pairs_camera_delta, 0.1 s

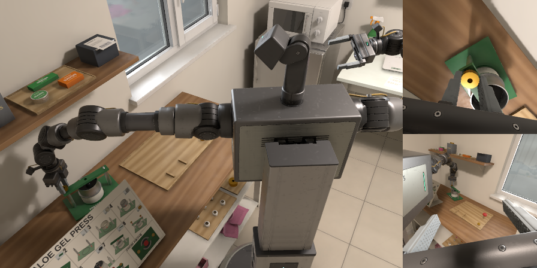R 514 -304 1188, -98 18 13, -10 -89 44, 110. L -583 228 1323, 7 74 67, 3 -67 74, 29. Base. Camera 1156, -7 -74 -66

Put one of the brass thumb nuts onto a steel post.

R: position x=-1 y=+0 z=+0 | L: position x=+0 y=+2 z=+1 rotation rx=+2.2 ry=+22.8 rz=+20.4 grip=-8
